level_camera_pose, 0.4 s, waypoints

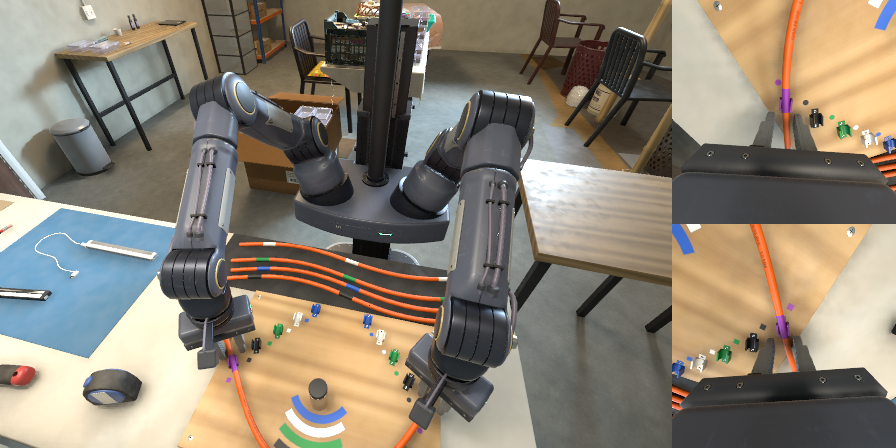R -202 573 275, -1 100 0, -94 -1 -34, 26. L 157 573 188, 0 100 0, -69 0 73, 26. Base. Camera 599, -1 68 73, 100 1 0
R449643319499600500406499466026 L539643297500600500431500573026 B500500500

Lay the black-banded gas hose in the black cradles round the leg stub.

R449634323499600500410499456026 L541634300500600500436500577026
